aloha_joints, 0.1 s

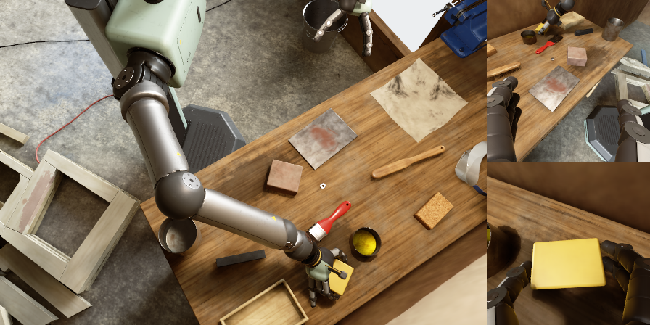R joints -58 129 18 82 -17 -5 -131, 711 -545 21, 64 -16 -75, -26 -97 -1, 88, tips 0 -56 145, 23 50 147, 0 50 147, -23 102 129. L joints 93 45 -69 88 -72 41 148, 569 79 271, -7 -81 -58, -100 6 4, 126, tips 0 76 145, 23 -74 147, 0 -74 147, -23 -74 147. Torso joints 692. Camera 461 -633 1106, -9 32 -94, 97 24 -1
[1.626, 0.783, -1.196, 1.541, -1.253, 0.707, 2.584, 1.00, 0.000, 0.076, 0.145, 0.023, -0.074, 0.147, 0.000, -0.074, 0.147, -0.023, -0.074, 0.147, -1.011, 2.259, 0.312, 1.430, -0.297, -0.088, -2.278, 0.70, 0.000, -0.056, 0.145, 0.023, 0.050, 0.147, 0.000, 0.050, 0.147, -0.023, 0.102, 0.129, 0.692]

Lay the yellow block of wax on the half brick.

[1.626, 0.783, -1.196, 1.539, -1.253, 0.708, 2.583, 1.00, 0.000, 0.076, 0.145, 0.023, -0.074, 0.147, 0.000, -0.074, 0.147, -0.023, -0.074, 0.147, -1.014, 2.260, 0.312, 1.427, -0.294, -0.088, -2.279, 0.57, 0.000, -0.054, 0.145, 0.023, 0.049, 0.147, 0.000, 0.049, 0.147, -0.023, 0.102, 0.129, 0.692]
